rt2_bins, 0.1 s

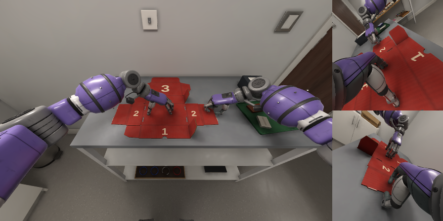R 558 -237 2, 5 19 -98, 21 96 19, 14, tips 16 25 108, 17 65 107, 6 44 75, -10 40 66. L 549 30 14, 2 -2 -100, -9 100 -3, 96, tips 14 12 123, 21 -101 126, 5 -100 124, -12 -103 122. Base. Head 0 48. Camera 176 -1 443, 67 0 -74, 0 -100 0

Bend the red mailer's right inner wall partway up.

0 128 132 135 128 128 128 250 128 129 128 128 128 128 128 128 128 128 128 128 128 128 128 128 128 128 4 128 128 128 128 128 128 128 128 128 128 128 128 128 128 128 128 128
